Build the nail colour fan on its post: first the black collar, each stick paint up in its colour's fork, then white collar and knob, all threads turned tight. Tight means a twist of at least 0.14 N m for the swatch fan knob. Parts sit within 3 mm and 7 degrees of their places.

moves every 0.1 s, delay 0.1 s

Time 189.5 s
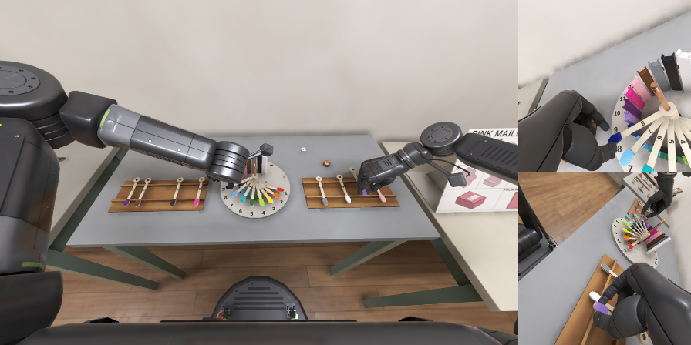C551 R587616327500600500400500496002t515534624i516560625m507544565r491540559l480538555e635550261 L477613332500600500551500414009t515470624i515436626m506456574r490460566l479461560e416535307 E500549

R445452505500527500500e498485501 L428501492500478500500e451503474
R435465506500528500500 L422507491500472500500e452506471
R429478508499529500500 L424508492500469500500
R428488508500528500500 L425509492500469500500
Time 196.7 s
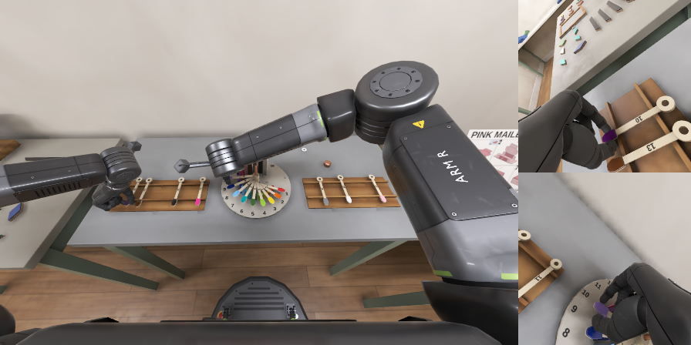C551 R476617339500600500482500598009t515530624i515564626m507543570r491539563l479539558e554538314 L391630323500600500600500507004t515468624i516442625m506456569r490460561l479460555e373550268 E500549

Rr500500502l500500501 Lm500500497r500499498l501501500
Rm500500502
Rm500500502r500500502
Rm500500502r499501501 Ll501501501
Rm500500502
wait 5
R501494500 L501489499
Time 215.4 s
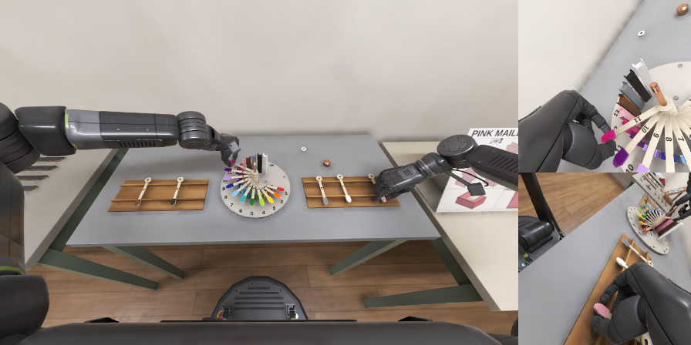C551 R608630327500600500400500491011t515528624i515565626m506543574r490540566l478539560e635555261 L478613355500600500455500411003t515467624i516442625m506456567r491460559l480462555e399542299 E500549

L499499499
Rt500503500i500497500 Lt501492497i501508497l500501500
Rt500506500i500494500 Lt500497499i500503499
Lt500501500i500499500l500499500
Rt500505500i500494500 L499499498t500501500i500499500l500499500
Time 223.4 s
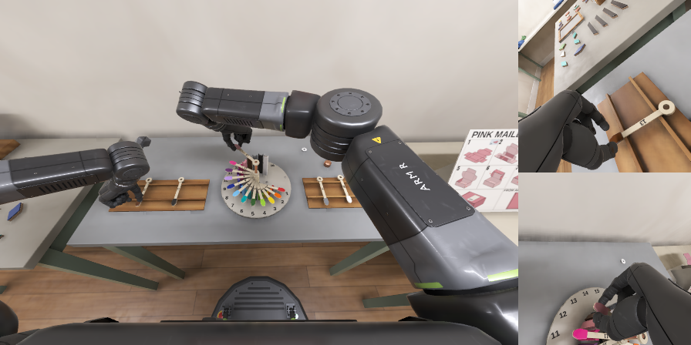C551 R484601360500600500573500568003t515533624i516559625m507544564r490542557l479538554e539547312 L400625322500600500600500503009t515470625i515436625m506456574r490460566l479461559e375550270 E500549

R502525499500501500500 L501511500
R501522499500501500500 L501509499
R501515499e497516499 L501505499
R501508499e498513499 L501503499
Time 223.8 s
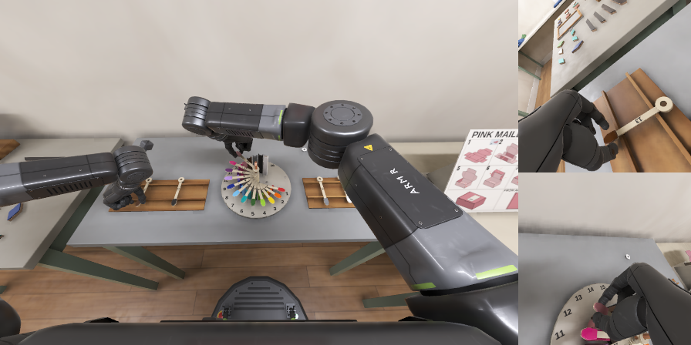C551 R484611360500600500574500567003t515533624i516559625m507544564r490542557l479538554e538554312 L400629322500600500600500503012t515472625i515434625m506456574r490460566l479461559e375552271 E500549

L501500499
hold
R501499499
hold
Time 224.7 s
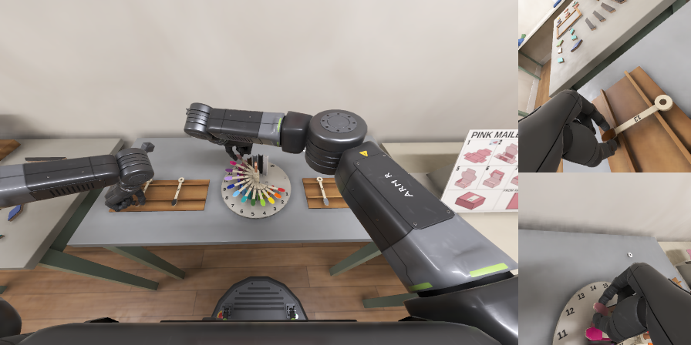C551 R484613360500600500575500567005t515532624i516560625m507544564r490542557l479538555e538556312 L400630322500600500600500503005t515467625i516437625m506456574r490460566l479461559e375552272 E500549

Rt500498500l501500500 Lt500498499i500502499
Ri500501500 Lt501493498i501506498m500500499r500500498l500500499
Ri500501500m500500502r500499502l501500501 Lt501489496i502510496m500500497r500500497l500500497
Ri499502500m500500504r500499504l500500502 Lt501488496i502511497l501500497
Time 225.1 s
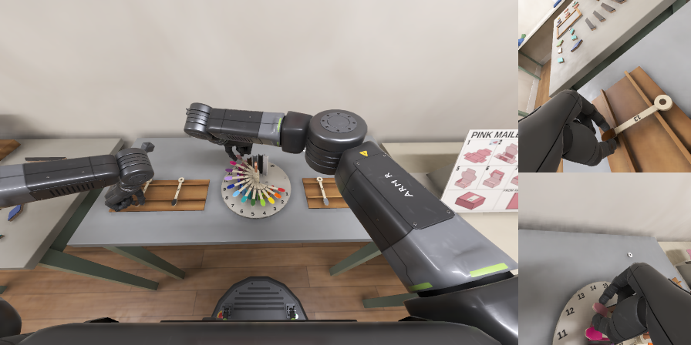C551 R484613360500600500574500567008t515530624i516562625m507544564r490542557l479538555e538556312 L400630322500600500600500503003t515465624i516439625m506456573r490460565l478461558e375552272 E500549

Lt501488496m500500497r500500497
Rm500498505r500499506l500500502 Lm500500497r500500497l501499498
Rm500500506 Li501512496m500500497l500500498
Rr500500504l501500502 Lm500500497r500500497l500500498
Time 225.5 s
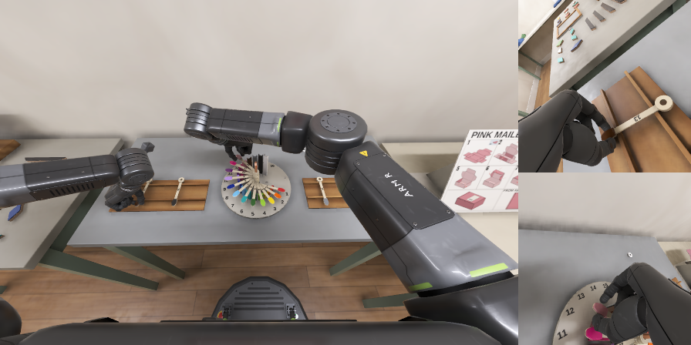C551 R484613360500600500574500567008t515530624i515564625m507542569r490540562l479538557e538556312 L400630322500600500600500503002t515464624i516439625m506456570r490460562l479460556e375552272 E500549

Rm500501504r500500502 Lm500500497r500500497l500500498
Rr500500502 Ll501501500
Rl500501501
hold
Ll501501501
hold
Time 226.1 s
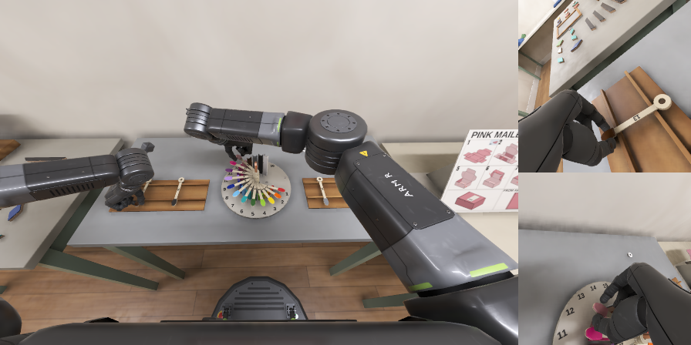C551 R484613360500600500575500567008t515530624i515564625m507543574r490540566l479539559e538556312 L400630322500600500600500503002t515464624i515439625m506456567r491460559l480462555e375552272 E500549

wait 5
R501495499
R501489499 L501497499
R501481499 L501489499
R504474497500501500500 L502478499500501500500
R519465490500504500500 L504460501500508500500
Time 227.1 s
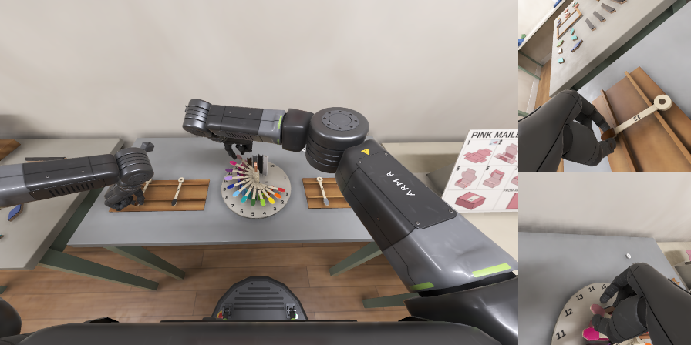C551 R484609360500600500574500567008t515530624i515564625m507543574r490540566l479539559e538554312 L400629322500600500600500503002t515464624i515439625m506456567r491460559l480462555e375552271 E500549

R536463482500509500500e533478506 L508447502500517500500
R556476474500514500500e551470505 L515443505500527500500
R568495468500517500500e556462501 L523450508500534500500
R574510465500520500500 L530459512500539500500
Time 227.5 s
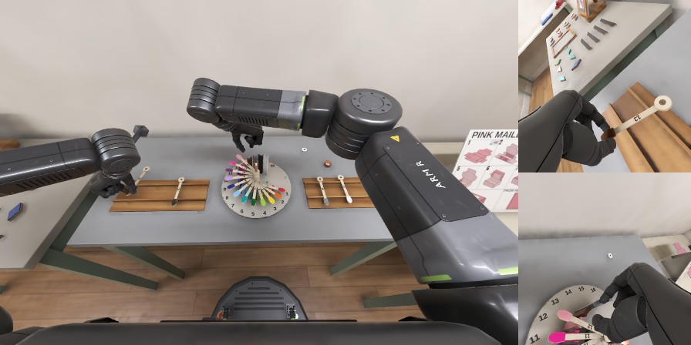C551 R495597355500600500581500559008t515530624i515564625m507543574r490540566l479539559e550546314 L403611324500600500599500484002t515464624i515439625m506456567r491460559l480462555e373547266 E500549

R575517464499521500500e554467491 L535466516500540500500
R573521464499521500500e548466487 L539474518500540500500e504488503
R573520464499521499500e544464483 L542480519500540500500
R574523463498521499500e548486484 L545487519501540500500
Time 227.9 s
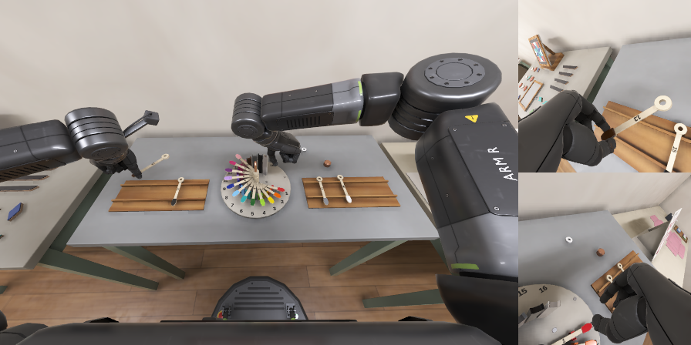C551 R523602342499600501593500536008t515530624i515564625m507543574r490540566l479539559e571533312 L415598330500600500577500437002t515464624i515439625m506456567r491460559l480462555e372543265 E500549

R572525465499520500500e553499483 L547491520501539500500
R568532467499519500500 L548495521500540500500
R558536471499515500500e545524486 L548497521500540500500
R538536480499510500500e530527492 L548499521500540499500
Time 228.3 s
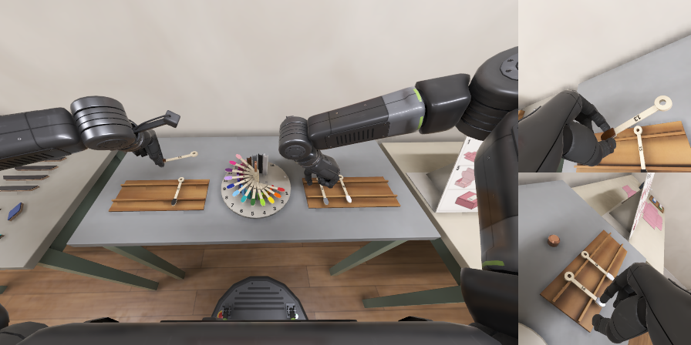C551 R550612329500600501599500511008t515530624i515564625m507543574r490540566l479539559e591531305 L432594338499600500534500406002t515464624i515439625m506456567r491460559l480462555e375539270 E500549

R519529490 L547500522500540499500
R505516497 L547500522500540499500
R501505499 L546500521500540499500
L547500521500540499500
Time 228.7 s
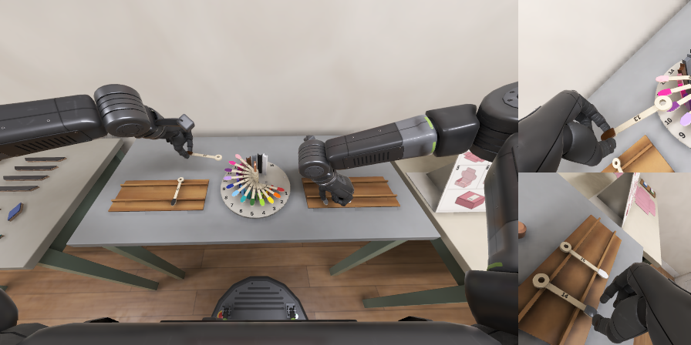C551 R560624324500600500600500502008t515530624i515564625m507543574r490540566l479539559e599539303 L450594346499600499481499402002t515464624i515439625m506456567r491460559l480462555e380538278 E500549

R500499499 L547500521500540499500e526501531
L548500521500540499500e530504533
L549499522500539499500e535508535
L551500523500535499500e543513538
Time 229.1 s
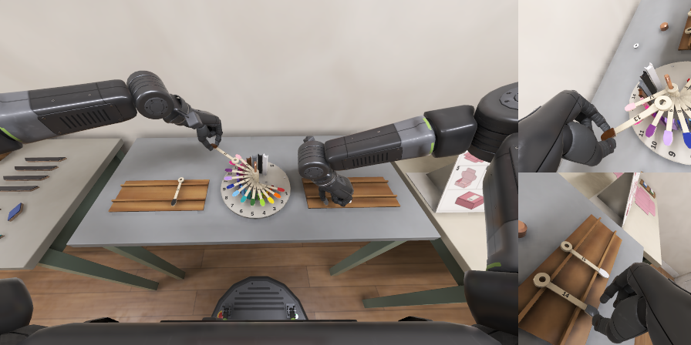C551 R560624324500600500600500502008t515530624i515564625m507543574r490540566l479539559e598539303 L468594355499600499434499425002t515464624i515439625m506456567r491460559l480462555e390539290 E500549

L551500523501528499500
L542502518501518499500
L529505511
R500499498 L513505505
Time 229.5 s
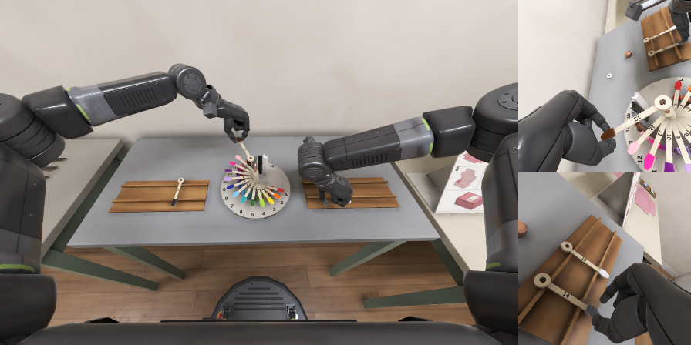C551 R559625324500600500600500502008t515530624i515564625m507543574r490540566l479539559e598539303 L487595364500600499410500456002t515464624i515439625m506456567r491460559l480462555e406544303 E500549

L504504501501500500500
L499502499
hold
hold
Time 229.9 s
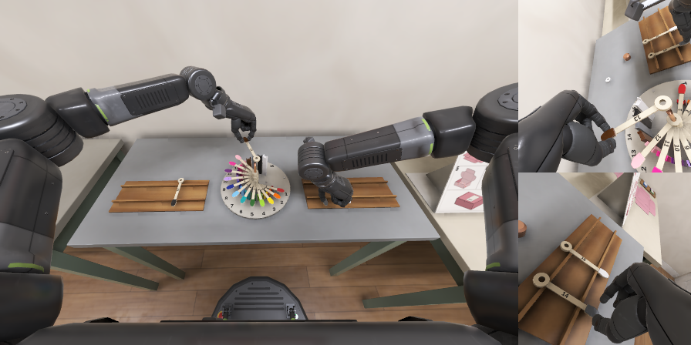C551 R559625324500600500600500502008t515530624i515564625m507543574r490540566l479539559e598539303 L490597365500600500410500457002t515464624i515439625m506456567r491460559l480462555e410546305 E500549

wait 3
R499499499 L499499499
L498499499
hold
hold
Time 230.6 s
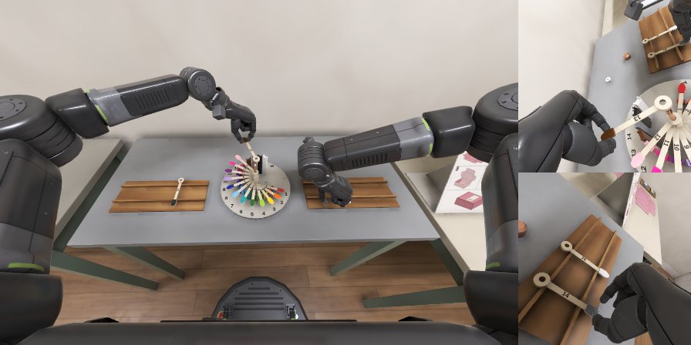C551 R559625324500600500600500502008t515530624i515564625m507543574r490540566l479539559e598539303 L490597365500600500410500457002t515464624i515439625m506456567r491460559l480462555e409546305 E500549

hold
L499502497
L497504496
R499499499 L497506497
L498506498
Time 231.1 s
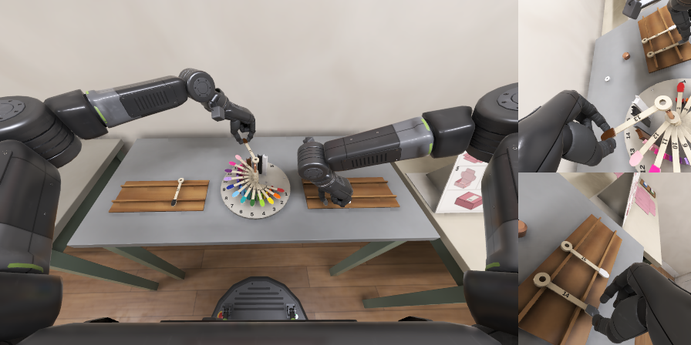C551 R559625324500600500600500502008t515530624i515564625m507543574r490540566l479539559e598539303 L489598365500600500410500457002t515464624i515439625m506456567r491460559l480462555e408546305 E500549

L500506499
L500504499
L501502499
L500500498
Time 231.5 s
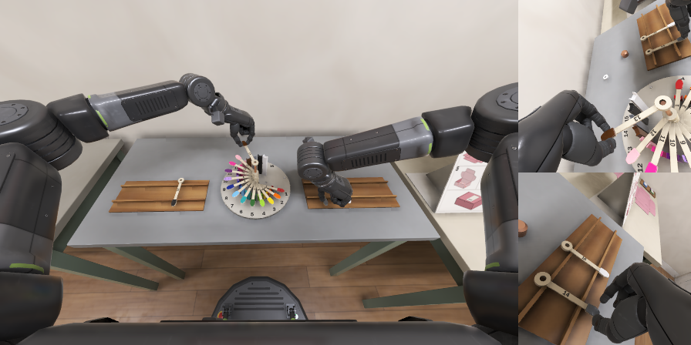C551 R559625324500600500600500502008t515530624i515564625m507543574r490540566l479539559e598539304 L489600364500600500410500457002t515464624i515439625m506456567r491460559l480462555e408547305 E500549

hold
hold
hold
R500504500t500498500i500502500 L501507499500501500500
R500509501 L501516499e502507502
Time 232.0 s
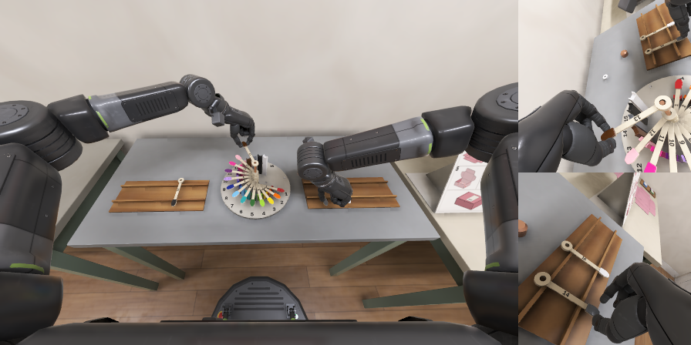C551 R559625324500600500600500502008t515530624i515564625m507543574r490540566l479539559e598539304 L489601364500600500410500457002t515464624i515439625m506456567r491460559l480462555e408548305 E500549

R500512500 L501522499e502510502
R500511500 L501521500500501500500e503508502
R500507499 L500516500e502508501
R500504499 L500511499
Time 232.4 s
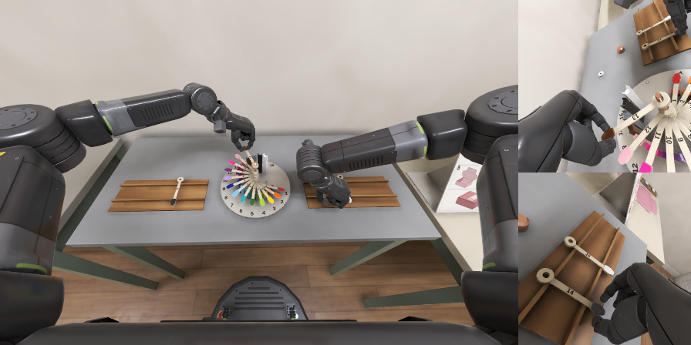C551 R559628324500600500600500502011t514528624i515566625m507543574r490540566l479539559e597541304 L489607364500600500409500458002t515464624i515439625m506456567r491460559l480462555e409550305 E500549

L499506499
R500500499
hold
hold
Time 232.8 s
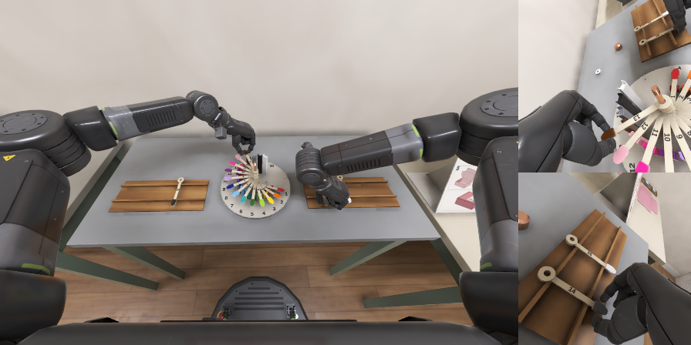C551 R559630324500600500600500502011t514528624i515566625m507543574r490540566l479539559e597543305 L489611364500600500409500459002t515464624i515439625m506456567r491460559l480462555e409552305 E500549

Rt500505500i500495500 L501498499t501494498i501506498
L502498500t501500500i500501500
Lt500501500i500499500
Rt501504500i501495500 Lt500501500i500498500
Ri501495500 Lt500501500i500497500
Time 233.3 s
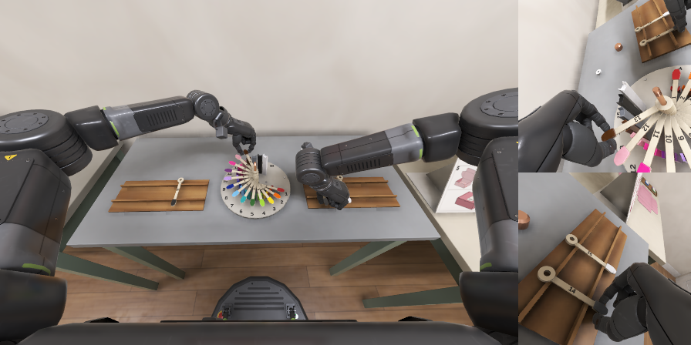C551 R559630324500600500600500502005t515532624i515562625m507543574r490540566l479539559e597543305 L490611365500600500409500459004t515466625i515438625m506456567r491460559l480462555e410552306 E500549

Rt501502499i501497499 Lt500501500
Rt501506498i501493497m500500498r500500498l500500499 Li500499500
Rt501511496i502490496m500500497r500500497l500500497 Li500501500
Rt501512496i501490496m500500497l501500497
